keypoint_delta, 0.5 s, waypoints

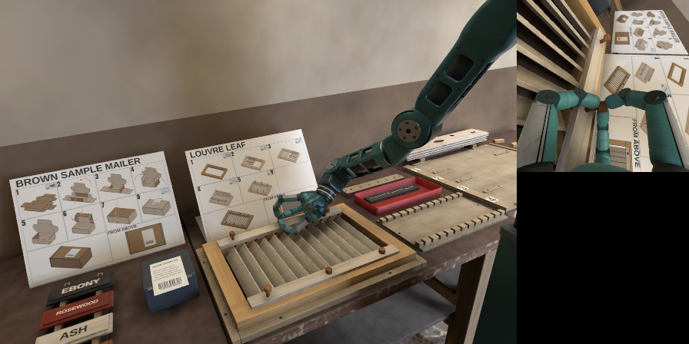R 15 504 829, -93 37 5, -17 -51 84, 10, tips 0 -14 134, 11 6 133, -12 7 134. Base. Camera 1369, -3 38 92, 100 8 0

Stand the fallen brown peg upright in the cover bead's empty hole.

R500500501500503496499498503t500497500i502501501m498501501
